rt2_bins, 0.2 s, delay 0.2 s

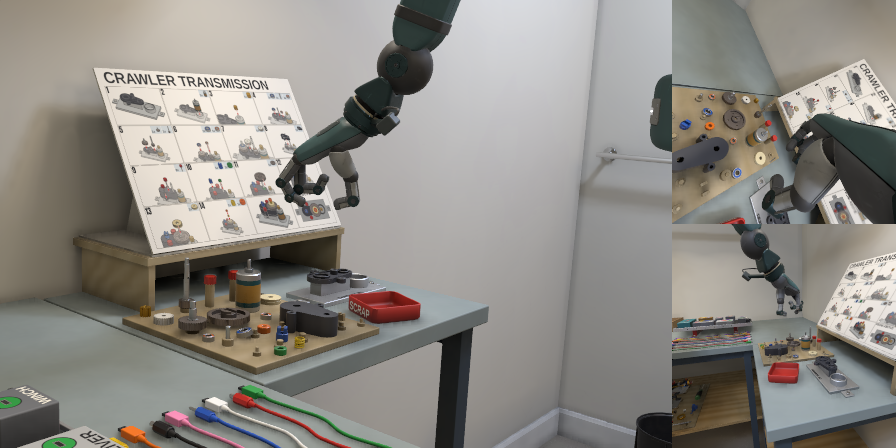R 589 9 163, 3 -15 -99, 98 21 0, 25, tips 16 19 107, 17 74 107, 6 44 74. Base. Camera 125 1036 336, 39 -91 -17, -92 -40 5

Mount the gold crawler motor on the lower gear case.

0 136 131 128 129 128 126 186 128 129 128 128 127 129 128 128 128 128 128 128
